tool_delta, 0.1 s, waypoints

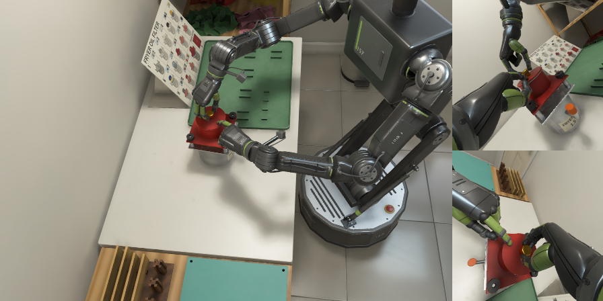R -158 1098 925, 1 100 0, -75 1 -66, 19, tips 14 32 123, 24 66 125, 6 66 124, -10 40 61, -21 40 55. L -105 1150 846, -41 81 41, 57 58 -58, 0, tips 33 -78 95, 28 -109 122, 5 -40 64, -10 -38 58, -22 -37 55. Base. Camera 2087, -8 82 57, 100 9 0

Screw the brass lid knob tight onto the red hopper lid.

R502503500500500579486t501504499i500498500m500499500r500500500l500499499 L499503503497500499500t500499500i501506501m500500500r500500500l500500500 B500500500
